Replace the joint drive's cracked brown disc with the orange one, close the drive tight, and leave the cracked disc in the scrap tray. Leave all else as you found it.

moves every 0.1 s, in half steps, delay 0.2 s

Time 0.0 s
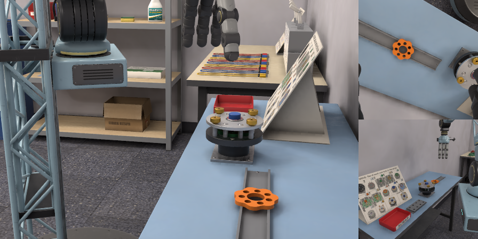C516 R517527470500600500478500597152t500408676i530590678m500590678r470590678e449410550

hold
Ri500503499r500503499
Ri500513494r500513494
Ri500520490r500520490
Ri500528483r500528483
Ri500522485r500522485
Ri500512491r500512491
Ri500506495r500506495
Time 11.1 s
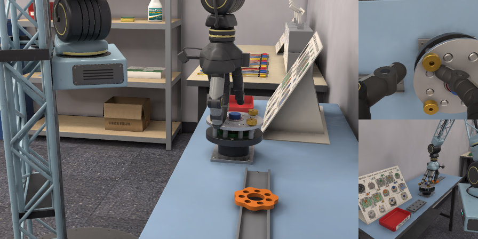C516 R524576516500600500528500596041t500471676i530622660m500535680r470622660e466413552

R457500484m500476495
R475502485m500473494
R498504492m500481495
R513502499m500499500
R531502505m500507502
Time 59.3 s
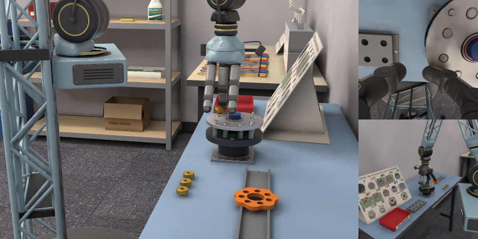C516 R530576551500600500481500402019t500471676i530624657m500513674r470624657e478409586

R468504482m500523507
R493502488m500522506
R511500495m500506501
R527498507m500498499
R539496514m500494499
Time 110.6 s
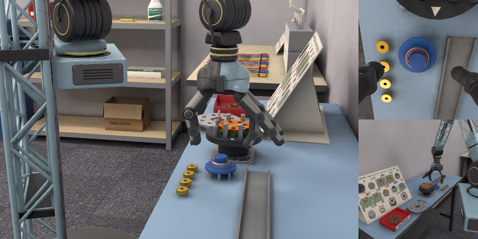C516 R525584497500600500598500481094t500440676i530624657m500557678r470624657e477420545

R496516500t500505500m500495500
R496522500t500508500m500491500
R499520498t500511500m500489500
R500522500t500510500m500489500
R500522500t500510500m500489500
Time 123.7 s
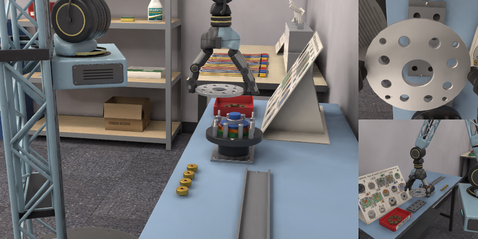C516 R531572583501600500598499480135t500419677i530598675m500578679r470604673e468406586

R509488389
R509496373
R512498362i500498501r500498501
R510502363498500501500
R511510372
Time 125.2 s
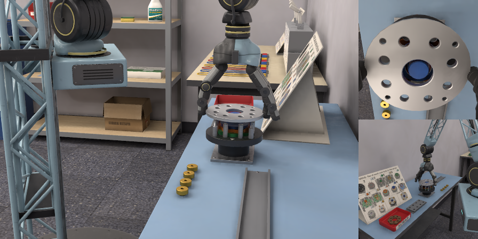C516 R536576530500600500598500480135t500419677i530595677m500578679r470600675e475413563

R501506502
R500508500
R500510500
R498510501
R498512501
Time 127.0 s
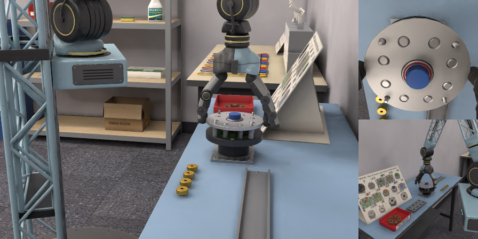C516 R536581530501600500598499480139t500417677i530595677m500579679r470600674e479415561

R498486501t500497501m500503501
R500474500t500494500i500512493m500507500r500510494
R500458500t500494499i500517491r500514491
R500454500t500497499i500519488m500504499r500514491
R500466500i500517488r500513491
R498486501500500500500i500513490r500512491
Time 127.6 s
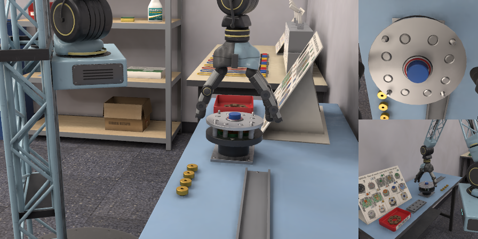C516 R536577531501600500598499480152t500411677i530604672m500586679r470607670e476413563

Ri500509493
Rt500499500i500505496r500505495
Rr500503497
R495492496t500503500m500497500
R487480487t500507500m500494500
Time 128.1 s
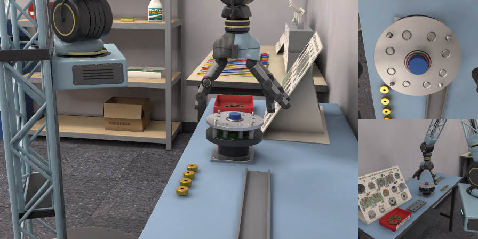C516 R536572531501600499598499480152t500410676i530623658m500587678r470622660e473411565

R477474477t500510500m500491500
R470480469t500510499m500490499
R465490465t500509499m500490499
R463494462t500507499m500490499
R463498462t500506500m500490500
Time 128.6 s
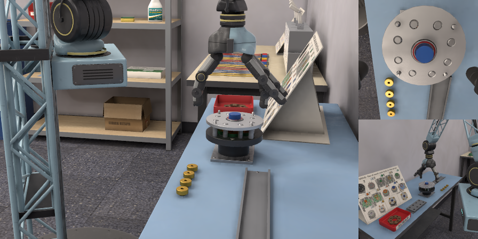C516 R532568527501600499598499480135t500420676i530624657m500577679r470621660e469410566

R463500462t500506500m500489500
R463502462t500507500m500489500
R463502462t500508500m500489500
R464504464t500509500m500489500
R465510465t500509500m500489500
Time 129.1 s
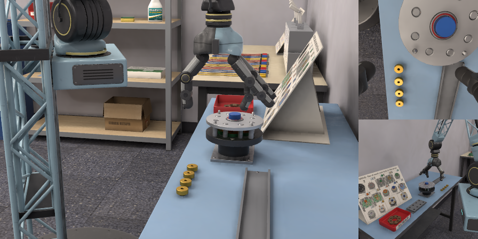C516 R523568517501600500598499480108t500429676i530624657m500561678r470621660e464409563

R466516467t500509500m500488500
R469524468501500502500t500509499m500488500
R472530470t500509499m500488500
R474538473t500509500m500488500
R479542480t500509500m500488500
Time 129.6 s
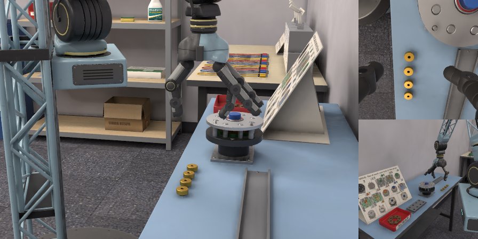C516 R514571509501600500598499481080t500441676i530624657m500544678r470621660e463410559

R483546484t500510500m500495500
R488548488t500511500m500496500
R490550492t500512500m500497500
R494550494t500512500
R496552498t500512500
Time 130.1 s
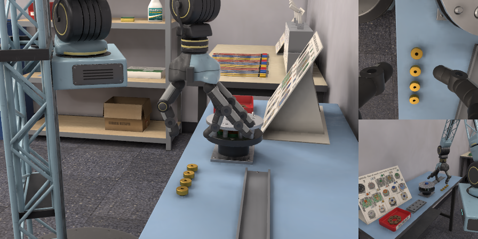C516 R509582504500600501598500481053t500454676i530624657m500531678r470621660e467415549

R499540498t500503499m500493498
R500522500t500515496i500496503m500474491r500501499
Rt500502500i500500499m500500501r500504496
Rt500502500i500501499m500502501r500504496
Rt500498502m500514504
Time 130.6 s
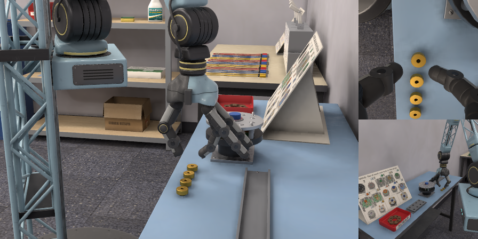C516 R508592503500600500598500480029t500468675i530623658m500520675r470621661e472420542

R500502500
R501520502
R501540502m500502501
R501544502
R500534500
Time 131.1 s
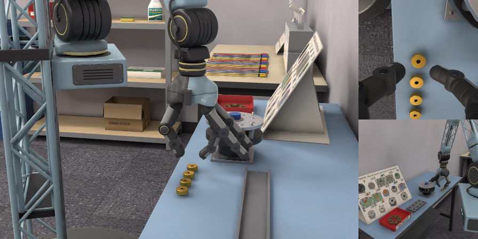C516 R508593503500600500598500481033t500470676i530625657m500527677r470620661e473421542

R498518501
hold
hold
Rt500501500m500498500
Rt500505500m500494500
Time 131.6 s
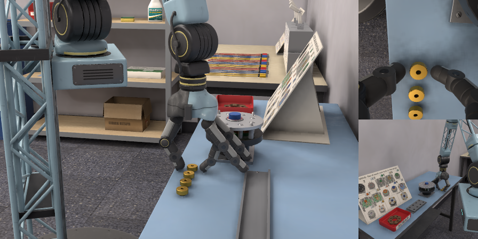C516 R508600503500600500598500481034t500470676i530624657m500527678r470620661e477425537

Rt500508500m500491500
Rt500510500m500495500
Rt500505500m500494500
Rt500501500m500497499
Rt500503498i500497503m500491496r500503498
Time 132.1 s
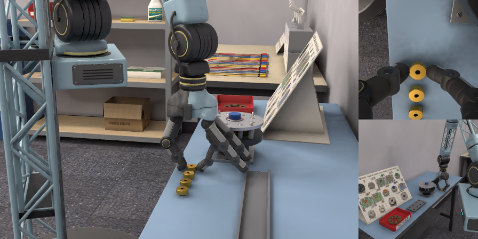C516 R508600503500600500598500481022t500476676i530624657m500521679r470620661e477425537

Rt500507497i500493506m500486494r500499501
Rt500509496i500493506m500485494r500494505
Ri500492506r500491507
R500496500t500509497i500492506m500487496r500491507
R500472500i500492506r500493505
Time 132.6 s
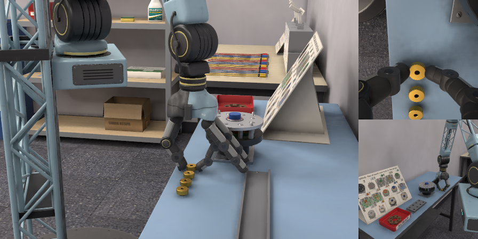C516 R508601503500600500598500481019t500476675i530618662m500519677r470618663e477425537

R500440500i500492505r500495503
R500404500i500492505
R501384502i500493504r500497502
R502386503i500492504r500494503
R505402509501498502500
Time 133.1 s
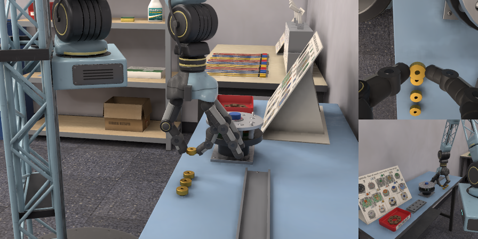C516 R508587503501600500598499481019t500477675i530606671m500519678r470608670e471419544

R517428520501484502500i500494503r500496502
R526450531501468502500i500494503r500495502
R528472534501446502500
R526486531500432500500r500495502
R521494527500424500500r500496502e488498496
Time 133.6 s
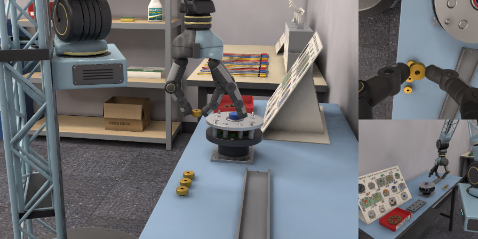C516 R512567508500600500600500495019t500477675i530597676m500519678r470600674e460409559

R519498528500424500500e489500493
R518500526500424500500
R520502525500422500500
R520502525500422500500
R518504526500424500500
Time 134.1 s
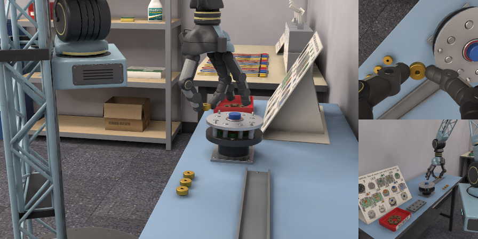C516 R517566514500600500582500557019t500477675i530595676m500519678r470595676e458408560

R521512527500426500500
R521518527500428500500
R514532519501444502500
R507538512502466499500
R503530505502484499500
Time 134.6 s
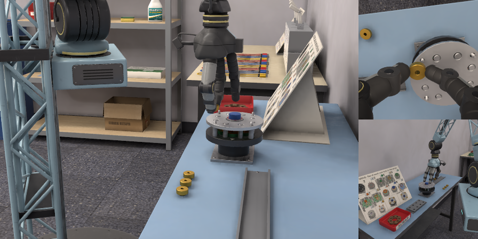C516 R522569521500600500530500595019t500477675i530595676m500519678r470595676e458409557

hold
hold
hold
hold
hold
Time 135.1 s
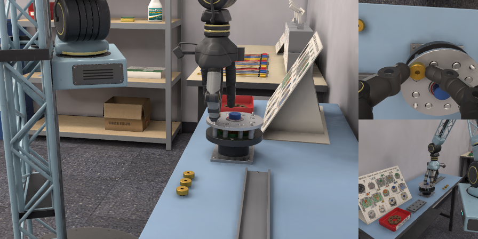C516 R523574522500600501520499598019t500477675i530595676m500519678r470595676e461412552

R500500500
R500504500
R500508500
R500512500
R500512500
R500510500
R500498500
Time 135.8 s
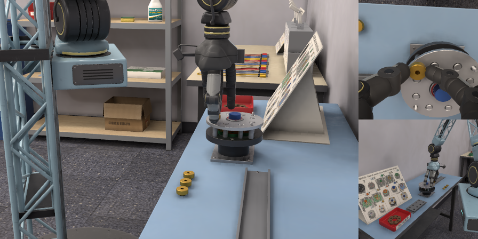C516 R523575522500600501520499598019t500477675i530595676m500519678r470595676e462412552

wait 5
R499498498t500505498m500490496
Rt500501500m500497499
Rt500499500m500501500
hold
Rt500499500
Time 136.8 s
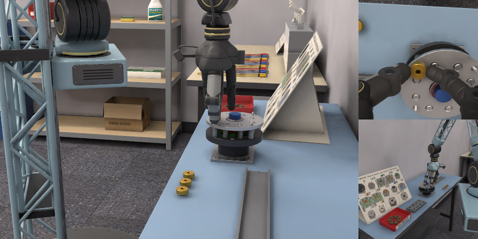C516 R523576522500600500520499598020t500477675i530595676m500521678r470595676e462412551

Rt500498500m500500499
R504502500t500496500m500503500
R510504497m500504500
R519504489t500498500m500503500
R524500478t500499500i500514493m500503500r500513493
R516498453t500499501i500517491r500519489
R504498434i500521487m500501500r500523485
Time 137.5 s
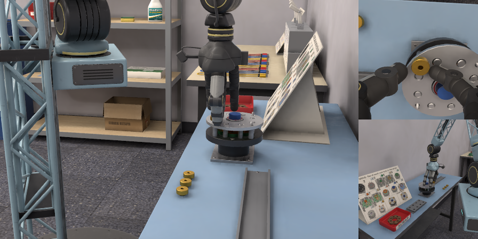C516 R525576520500600501520499598029t500473675i530595676m500525678r470595676e463413550

R490500450t500499501i500516488r500516489
R483502484t500499500i500510492r500510492
R475502517i500507494r500506496
R467500530
R455502537m500504501
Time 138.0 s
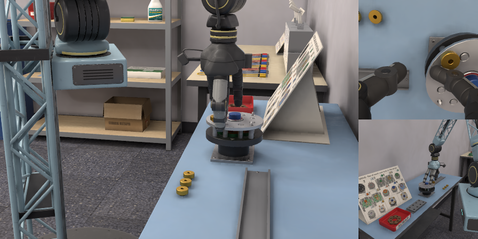C516 R525576511500600501520499598030t500472676i530620661m500525678r470621660e463415545

R452504541m500512504
R465506535m500519506
R482506528498498501500m500522507
R501504513m500520505
R514502501i500501499m500507501
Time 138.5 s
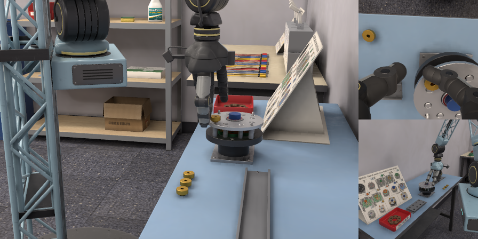C516 R516576518501600500520499598026t500472676i530623658m500521677r470623658e459412551

R525498480m500496499r500501499
R531496470i500501499m500493498
R535494465m500492498
R540496462m500484497
R533500466m500476496
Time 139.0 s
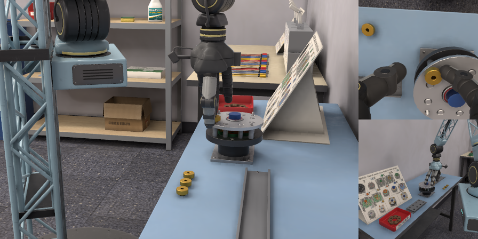C516 R521576516500600500519500598048t500472676i530624657m500543681r470624657e461413549

R518502475m500471495
R498502489m500476494
R488502503m500494498
R475502517m500505501
R467500527m500509503
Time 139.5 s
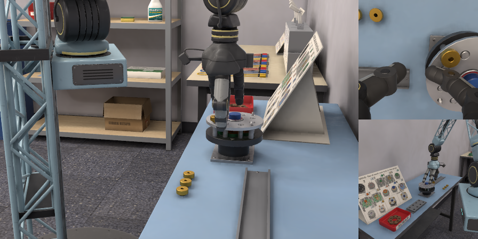C516 R526576510500600500520500598023t500472676i530624657m500518675r470624657e464415545

R463500535m500509503
R458502539m500514505
R465506535m500520506
R481506526m500523507
R500504512m500520505
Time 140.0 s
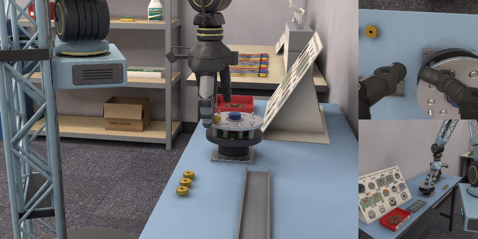C516 R517576517501600500520500598019t500472676i530624657m500514674r470624657e460412550

R515500498m500503501
R525496483m500495499
R532496471m500492498
R536496464
R542496461m500485497
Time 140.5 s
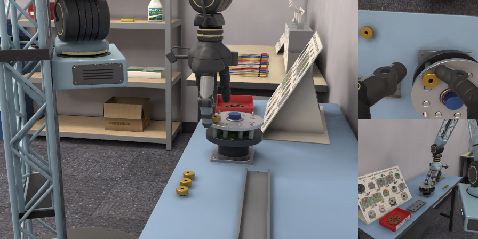C516 R519576517500600500519500598041t500472676i530624657m500536680r470624657e460412551

R535500465m500477496
R519502474m500471494
R506502487m500477494
Rm500495499
Rm500505502
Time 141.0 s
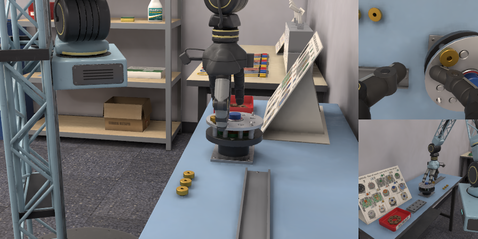C516 R526576510500600500520500598027t500472676i530624657m500522676r470624657e464415546

Rm500509503
hold
R496500500
R488502503
R478502511
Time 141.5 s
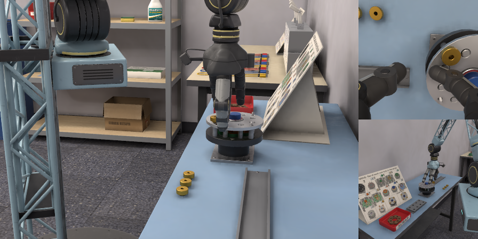C516 R527576510500600500520500598031t500472676i530624657m500526678r470624657e464416545

R470502523
R461500533
R454502540m500508502
R460506538501498502500m500515505
R473506533m500520506
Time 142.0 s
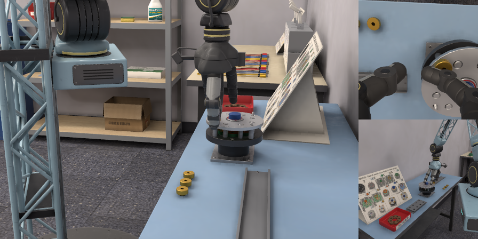C516 R521575514501600500520500598018t500472676i530624657m500513673r470624657e461413548

R491504520m500522506
R507502507m500516504
R522498489m500500501
R529496475m500494499
R533496466m500492498
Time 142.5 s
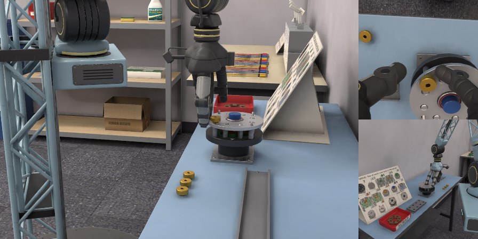C516 R517576519500600500520500598040t500472676i530624657m500535680r470624657e459412552

R539496460m500489497
R538498463m500480496
R526502470m500473495
R506502482m500472494
R492502495m500486496
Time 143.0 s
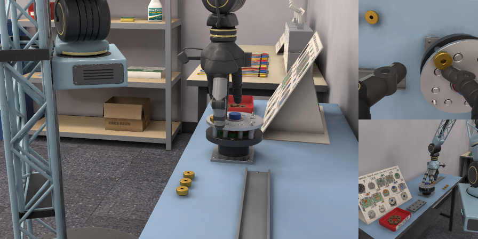C516 R526576512500600500519500598043t500472676i530624657m500538680r470624657e463415547

R480502510m500502501
R471502522m500508503
R463500532
R459500537m500511503
R462504537m500517505
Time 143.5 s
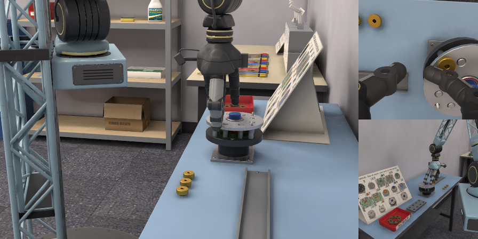C516 R523576512500600500520500598020t500472676i530624657m500515675r470624657e463414547

R475506532m500521506
R491504520m500522506
R509502506
R520498490m500499500
R529496475m500494499
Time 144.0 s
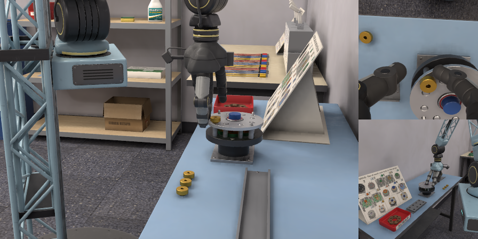C516 R516576519500600500520500598038t500472676i530624657m500533679r470624657e459412552

R531496467m500492498
R539496460m500489498
R538498463m500480496
R528502469m500473495
R507502481m500472494
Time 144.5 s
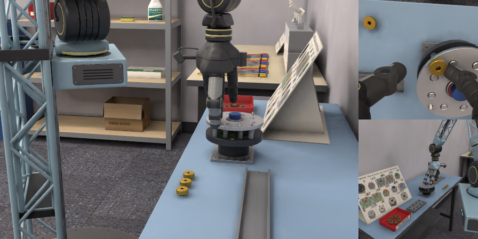C516 R524576514500600501519499598051t500472676i530624657m500546681r470624657e462414548

R492502495m500486496
R480502510m500502501
R470502523m500508502
R463500532
R459500537m500511503
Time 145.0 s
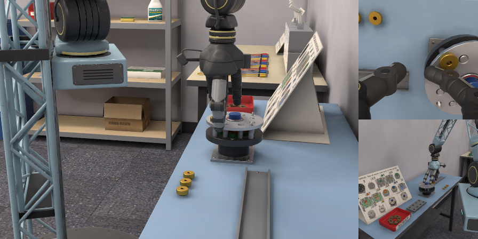C516 R524576511500600500520500598024t500472676i530624657m500519676r470624657e463415546

R462504537m500516506
R474504530m500520507
R491502520m500521506
R509502506
R522500489m500499499
